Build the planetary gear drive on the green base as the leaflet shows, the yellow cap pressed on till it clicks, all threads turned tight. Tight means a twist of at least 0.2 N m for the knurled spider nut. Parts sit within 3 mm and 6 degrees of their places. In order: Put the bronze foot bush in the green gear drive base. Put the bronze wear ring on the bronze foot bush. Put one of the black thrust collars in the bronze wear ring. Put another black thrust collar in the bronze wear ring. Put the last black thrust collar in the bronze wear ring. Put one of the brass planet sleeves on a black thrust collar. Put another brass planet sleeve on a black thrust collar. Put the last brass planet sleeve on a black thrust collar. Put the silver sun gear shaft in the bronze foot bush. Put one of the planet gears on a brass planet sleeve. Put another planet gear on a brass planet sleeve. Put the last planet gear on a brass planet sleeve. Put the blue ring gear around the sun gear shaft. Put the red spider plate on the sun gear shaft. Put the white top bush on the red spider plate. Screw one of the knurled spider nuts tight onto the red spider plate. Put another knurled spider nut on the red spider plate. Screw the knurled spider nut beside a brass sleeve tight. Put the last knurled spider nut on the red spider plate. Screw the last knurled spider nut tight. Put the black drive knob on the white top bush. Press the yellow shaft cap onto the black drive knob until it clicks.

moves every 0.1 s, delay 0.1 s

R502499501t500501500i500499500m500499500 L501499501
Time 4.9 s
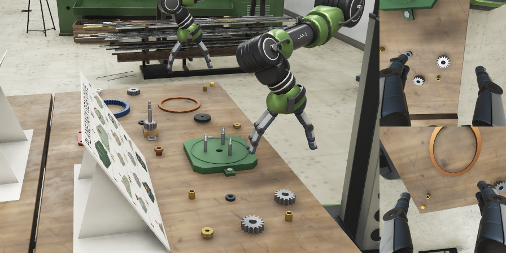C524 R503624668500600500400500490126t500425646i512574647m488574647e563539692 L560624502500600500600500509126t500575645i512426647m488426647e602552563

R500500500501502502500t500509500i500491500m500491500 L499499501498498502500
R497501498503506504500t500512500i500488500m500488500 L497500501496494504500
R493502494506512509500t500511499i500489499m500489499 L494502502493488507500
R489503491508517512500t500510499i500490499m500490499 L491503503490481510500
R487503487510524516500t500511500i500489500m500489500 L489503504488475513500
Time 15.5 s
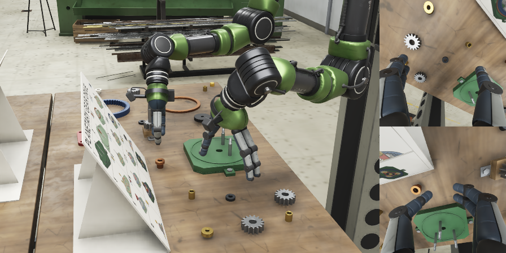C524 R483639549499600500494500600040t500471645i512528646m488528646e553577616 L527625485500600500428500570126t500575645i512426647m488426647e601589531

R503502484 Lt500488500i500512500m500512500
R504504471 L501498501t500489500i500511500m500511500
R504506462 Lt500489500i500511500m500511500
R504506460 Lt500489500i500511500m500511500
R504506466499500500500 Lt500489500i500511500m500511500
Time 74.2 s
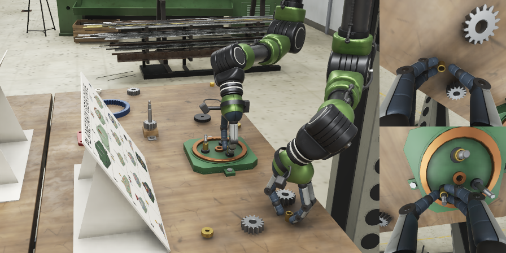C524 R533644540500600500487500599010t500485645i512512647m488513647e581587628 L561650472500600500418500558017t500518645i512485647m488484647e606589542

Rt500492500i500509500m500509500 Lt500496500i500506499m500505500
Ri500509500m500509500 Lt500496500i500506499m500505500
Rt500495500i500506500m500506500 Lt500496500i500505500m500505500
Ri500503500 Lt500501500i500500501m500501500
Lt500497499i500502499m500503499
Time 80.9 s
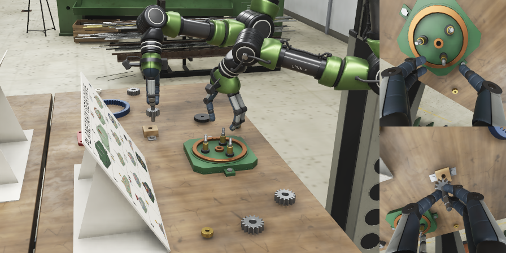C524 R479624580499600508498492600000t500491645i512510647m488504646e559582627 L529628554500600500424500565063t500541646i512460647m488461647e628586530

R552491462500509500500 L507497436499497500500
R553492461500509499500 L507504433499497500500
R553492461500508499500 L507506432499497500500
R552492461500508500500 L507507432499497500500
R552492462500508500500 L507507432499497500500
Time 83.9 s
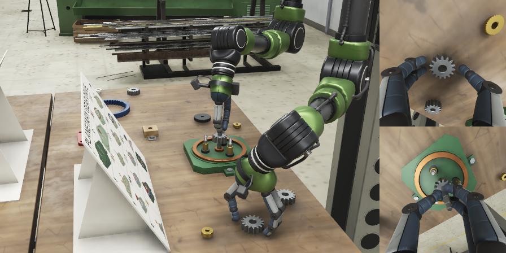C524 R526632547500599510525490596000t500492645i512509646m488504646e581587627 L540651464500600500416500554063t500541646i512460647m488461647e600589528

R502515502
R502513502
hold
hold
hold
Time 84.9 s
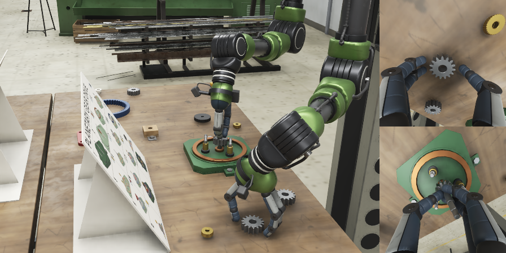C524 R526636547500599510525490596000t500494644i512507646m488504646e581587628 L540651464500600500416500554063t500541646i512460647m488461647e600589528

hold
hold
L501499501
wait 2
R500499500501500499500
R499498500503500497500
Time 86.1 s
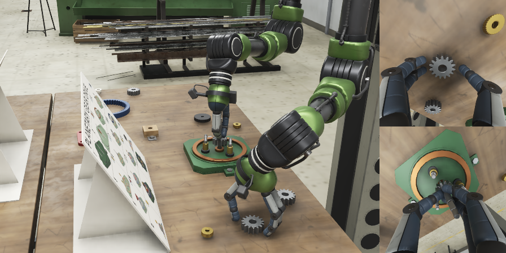C524 R525636546504599515525484596000t500494644i512507646m488503646e578586624 L540651464500600500416500554063t500541646i512460647m488461647e600589528

hold
hold
R501501501
R501503501
R501504501
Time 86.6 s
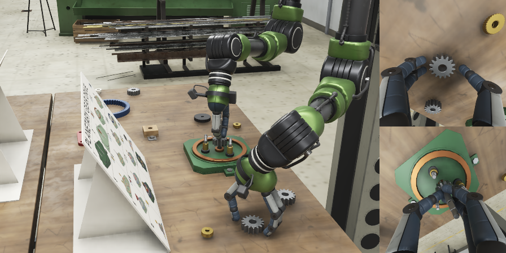C524 R525637546504599515525484596000t500494644i512507646m488503646e578586624 L540651464500600500416500554063t500541646i512460647m488461647e600589529

R501504501
R501504501
R501504501
R501503501
hold
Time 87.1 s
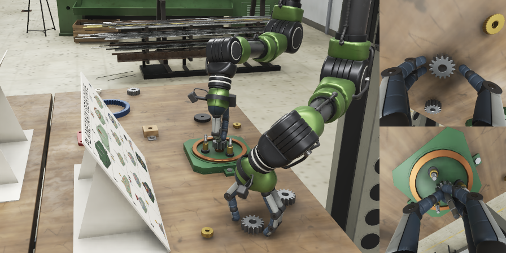C524 R525639546504599515525484596000t500494644i512507646m488503646e578586624 L540651464500600500416500554063t500541646i512460647m488461647e600589529

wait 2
R501499501 Lt500496500i500504500m500504500
Rt500496500i500503500m500504500 Lt500495500i500505500m500505500
Rt500485501i500513501m500514501 Lt500495500i500505500m500505500
Rt500484501i500514501m500519501 Lt500495500i500505500m500505500
Rt500481501i500516501m500517501 Lt500495500i500505500m500505500
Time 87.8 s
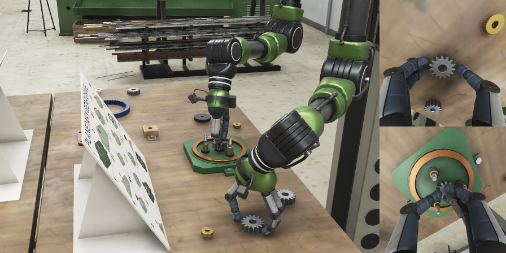C524 R525639546504599515525485596014t500483645i512515646m488512646e578586624 L540651464500600500416500554052t500535646i512466647m488466647e600589529

Ri500518500m500520500 Lt500495500i500505500m500506500
Ri500518500m500519500 Lt500495500i500505500m500506500
Ri500509500m500511500 Lt500499500i500505500m500506500
Ri500500501m500501500 Lt500499500i500501500m500501500
Ri500496500m500496500 Lt500493499i500504499m500504499
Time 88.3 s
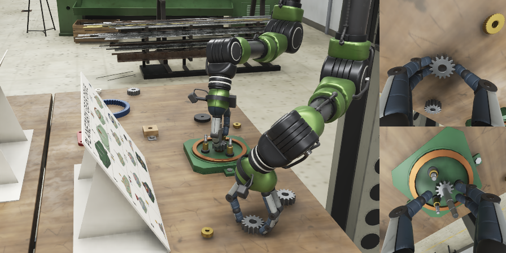C524 R525639546504599515525484596044t500471645i512532646m488532646e578586625 L541651464500600500416500554044t500532646i512471647m488472647e600589529

Ri500496500m500496501 Lt500487497i500507498m500507498
Lt500485495i500510497m500510497
R501497501 L501497501t500486496m500511497
R501488501m500499500 L501488503i500511498m500512497
R501476502 L500478507500502500500m500513497
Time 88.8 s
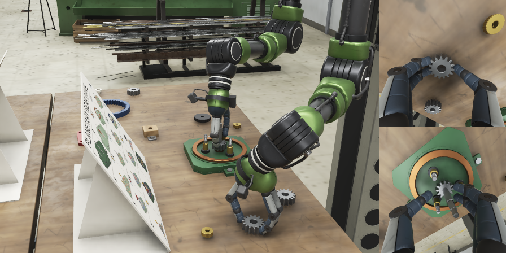C524 R525638546504599515525484596040t500471645i512528646m488529647e578586624 L540650464500600500416500554041t500529645i512471646m488471647e600589529

R500461504 L495472522500507500500
R498454511500501500500 L490472539500512500500
R493461528499503500500 L487477555500516500500
R488475547498504500500 L485481562500518500500
R485491561497505501500 L485485566500520500500
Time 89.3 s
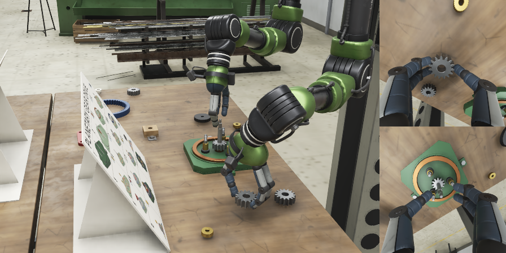C524 R523623554504599513527486595040t500471645i512528646m488528647e579587627 L536640480501600500426501567040t500529645i512471647m488472647e604589535

R483501567496506501500 L484485566500520501500
R482507570496507502500 L484486566501520501500
R482509570497507502500 L484486566501520501500
R481509569497506502500 L484487566501520500500
R480509569497506502500 L484487566501520500500
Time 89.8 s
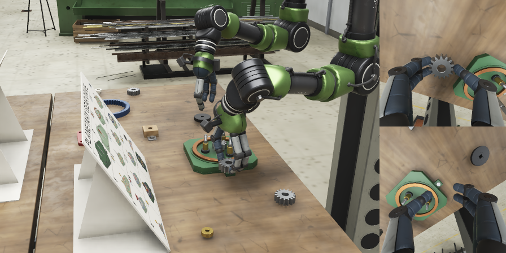C524 R514625583504600507536492593040t500471645i512528646m488528647e589589641 L527634508500600499449501586040t500529645i512471647m488472647e610589537

R478509568497507502500 L483488566501520500500
R476509568498507502500 L483490566501520500500
R474509567498507502500 L483493566501520500500
R471509566499506502500 L484495563501519500500
R468509564499506502500 L487497552501516500500
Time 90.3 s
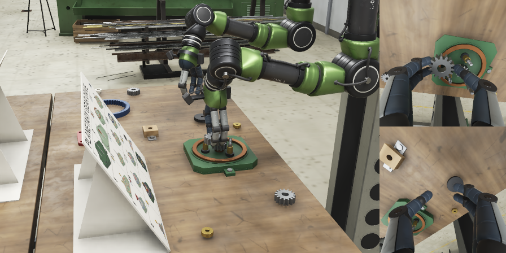C524 R502629611502600502545498589040t500471645i512528646m488528647e592589643 L519631536500600499477501597040t500529645i512471647m488472647e607589533

R466509563499507502500 L491499539501512500500
R464509561499507501500 L494499523
R462508560500507501500
R459508558500506501500
R458508557501507501500 L501499500501500501500
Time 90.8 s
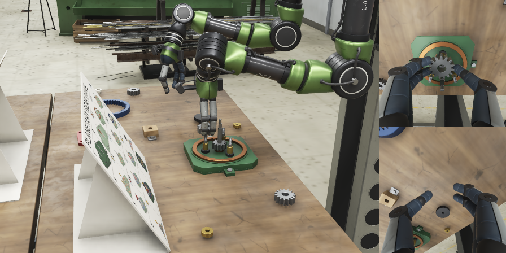C524 R485633637501600499554500584040t500471645i512528646m488528647e579588644 L516631547501600499487501599040t500529645i512471647m488472647e603589533

R456508555501507501500 L501499500
R455508554501507500500
R453507553500506500500
R453507553500506501500
R454507552501506501500
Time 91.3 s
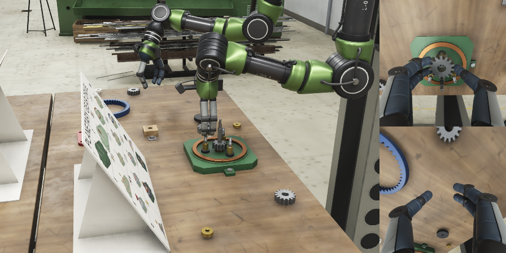C524 R464637660501600499562500579040t500471645i512528646m488528647e558582652 L516631547500600500487500599040t500529645i512471647m488472647e604589533

R457507550501506501500
R464505542501505501500
R474503531501504501500
R485501518
hold
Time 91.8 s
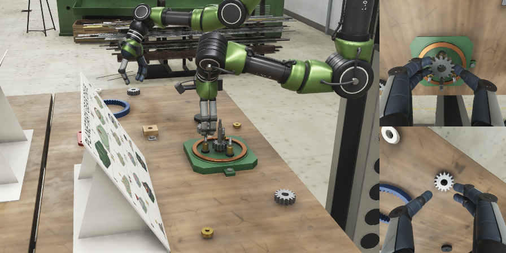C524 R448640677500600500567500574040t500471645i512528646m488528647e541572661 L516631547500600500487500599040t500529645i512471647m488472647e604589533

hold
R501499499
hold
hold
hold
hold
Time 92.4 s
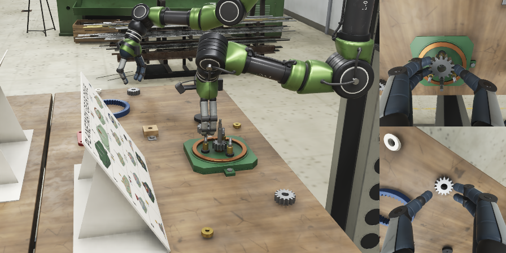C524 R448640677500600500567500574040t500471645i512528646m488528647e541572661 L516631547500600500487500599040t500529645i512471647m488472647e604589533

R501499498 L501499498
hold
hold
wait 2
R502503500t500491500i500509500m500508500 L500510500500499500500
R502507500t500488500i500512500m500512500 L500520500500498500500
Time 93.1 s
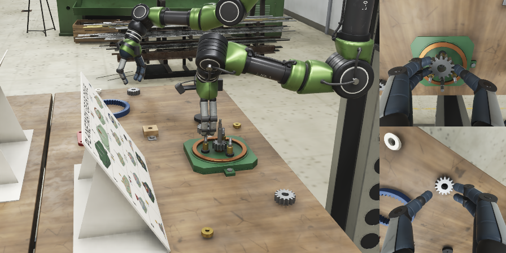C524 R448640677500600500567500574041t500470645i512528646m488529647e541572661 L516631546500600500487500599040t500529645i512471647m488472647e604589533

R503513500 L501524500
R503516500 L502520500
R503518500 L502516500
R502518500 L501513500
R502516500 L501513499
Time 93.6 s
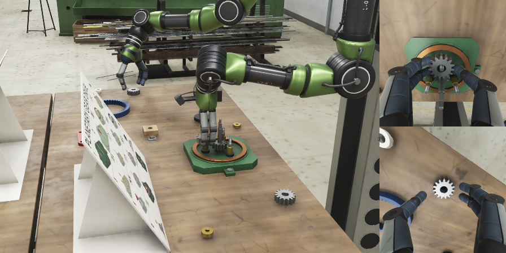C524 R448647677500600500567500574063t500459645i512540646m488540647e540571662 L516640547500600500485500599040t500529645i512471647m488472647e605589533

R502513500 L501512499
L501509499i500512497
R501503499
hold
R501499499
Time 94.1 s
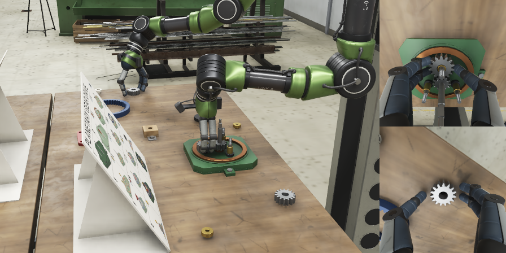C524 R449651677500600500567500574064t500459645i512540646m488540647e539570662 L516644546500600500485500599040t500529645i512471647m488472647e605589533

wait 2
Rt500505500i500495500m500495500 L501500500t500494499i500506499m500507499
Lt500501500i500501500m500501500
Rt500505500i500495500m500495500 Lt500501500i500498500m500498500
Rt500505500i500495500m500495500 Lt500502500i500497500m500497500
Rt500505500i500495500m500495500 Lt500503500i500496500m500496500
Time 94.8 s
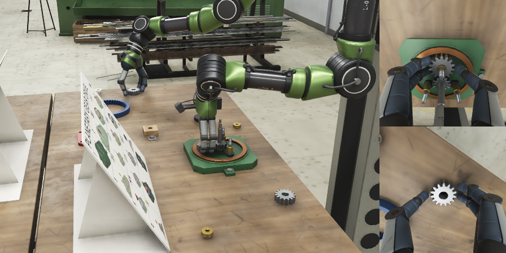C524 R449651677500600500567500574052t500465645i512534647m488535647e539570662 L516644547500600500485500599045t500532645i512469647m488470647e605589533

Rt500505500i500495500m500495500 Lt500508500i500492500m500491500
Rt500505500i500495500m500495500 Lt500509500i500490500m500490500
Rt500501500i500495500m500495500 Li500493499m500493499
Rt500499500i500495500m500499500 Lt500503500
Rt500505499i500497499m500496499 Li500499500
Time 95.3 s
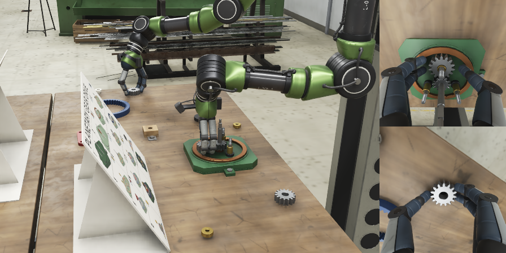C524 R449651677500600500567500574043t500468645i512528647m488529647e539570662 L516644547500600500485500599064t500541645i512460646m488460646e605589533

Rt500511497i500495498m500493498
Rt500516496i500492498m500490498
R501493499t500514497i500491498m500491498 L501494499
R502483498500499500500i500490498m500490498 L500485498500499500500
R508475488500496500500 L493475494500497500500
R518474473500490500500 L482467487500492500500
R527478458500485500500 L470465479500488500500
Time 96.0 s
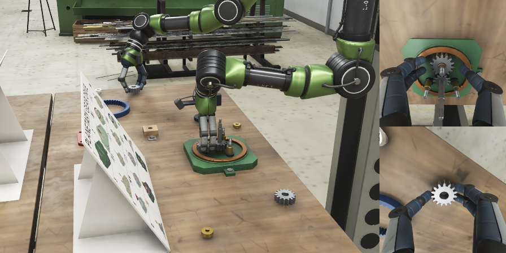C524 R450646675500600500565500576041t500471645i512529646m488529647e543574659 L514639546500600500483500599064t500541645i512459647m488460646e603589533

R533484448500482500500 L460467473500484500500
R536489444500480500500 L455471470500483500500
R537492442500480499500 L454473469500482500500
R537492442500479499500 L460476472500484500500
R537492442499479499500 L469481479500488500500
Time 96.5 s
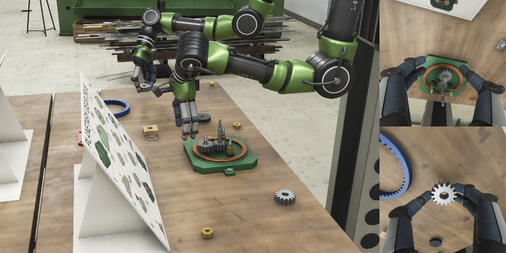C524 R464640653500600501542500591041t500471645i512529646m488529647e558583650 L497626534501600500461500592064t500541645i512459647m488460646e586587530

R538492443499479500500 L480487486499492501500
R538492443499479500500
R538492442500479500500
R537493442500480499500
R537493442499480499500 L501499500
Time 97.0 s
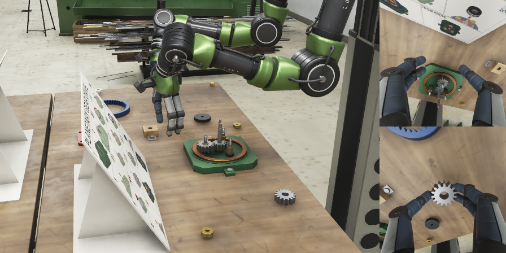C524 R481637629499600501512499599041t500471645i512529646m488529647e571587643 L490622529500600500452500588064t500541645i512459647m488460646e581586529

R536493443499480499500
R536492443499479499500
R537493443499479500500
R537492443499479500500 L501499500
R537493443499479500500
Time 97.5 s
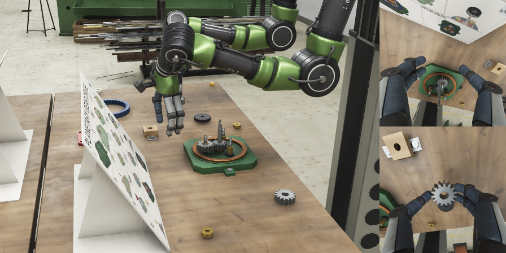C524 R497635605500600500482500598041t500471645i512529646m488529647e579588640 L490622529500600499452500588064t500541645i512459647m488460646e581586529

R537492443500479499500
R537493443500480499500
R537493443499480499500
R536494443499480500500
R536495443499479500500
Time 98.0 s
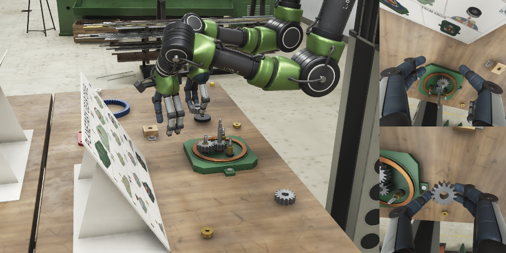C524 R514632580500600501453499588041t500471645i512529646m488529647e581588636 L490622529500600499452500588064t500541645i512459647m488460646e581586529

R536496444499480500500
R532497450499482499500
R525499461499486499500
R516499474499491500500
R509499487499495500500
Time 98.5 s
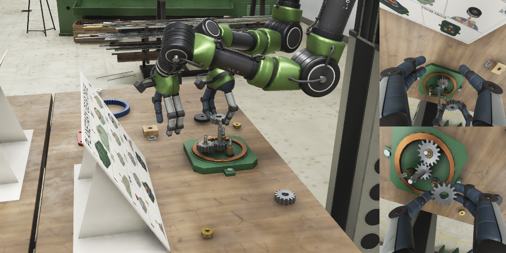C524 R528631560500600500431500573041t500471645i512529646m488529647e578587630 L490621528500600499452500588064t500541645i512459647m488460646e581586529

hold
hold
hold
hold
hold
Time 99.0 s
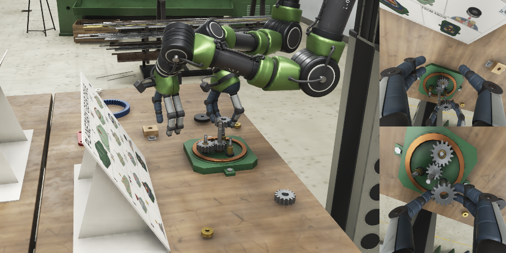C524 R529631557500600500429500571041t500471645i512529646m488529647e578587630 L490622528500600500452500588064t500541645i512459647m488460646e581586529

R500499501 L501499501
R500499502 L501499502
hold
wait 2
R502509501500501500500
R503518501500502500500
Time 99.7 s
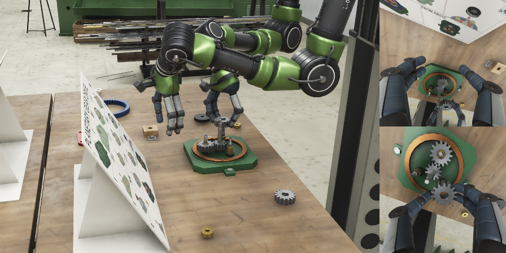C524 R529631558500600500429500571041t500471645i512529646m488529647e578587630 L490621529500600500452500588064t500541645i512459647m488460646e581586529

R503523501
R502521501
R501517501
R501514501
R501513501
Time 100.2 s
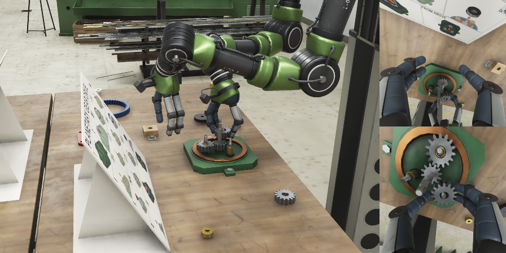C524 R529640558500600500430500572041t500471645i512529646m488529647e579587631 L490621529500600500452500588064t500541645i512459647m488460646e581586529

R501514501
R501510501
hold
hold
hold
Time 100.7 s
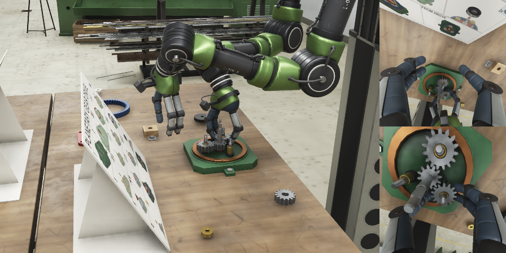C524 R529644558500600500430500572041t500471645i512529646m488529647e579587631 L490621529500600500452500588064t500541645i512459647m488460646e581586529

R501500501t500509498i500492498m500492498
Rt500503499i500497499m500497499
Rt500499500i500501500m500501500
Rt500498500i500502500m500502500
Rt500497500i500503500m500503500
Rt500496500i500505500m500505500
Rt500495500i500506500m500506500
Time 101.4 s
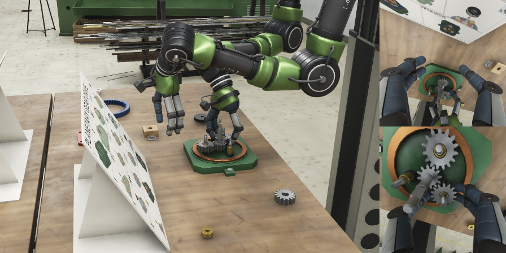C524 R529644558500600500430500572047t500468645i512531646m488531646e579587631 L490621529500600500452500588064t500541645i512459647m488460646e581586529

R501499501i500504500m500506500
Rm500505500
Rm500502500
Rm500499500 L503499501500499500500
L512500502500497500500
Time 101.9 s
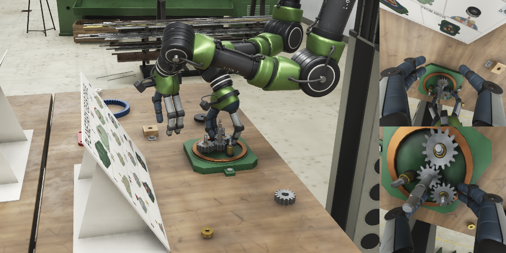C524 R529644558500600500430500572056t500463645i512536646m488538646e579587631 L490621529500600500452500588064t500541645i512459647m488460646e581586529

R501498501 L525502504500493500500
R502488501 L542504506500489500500
R505476504 L556505508500484500500
R516467513 L565506509500482500500
R529465523 L569506510500480500500
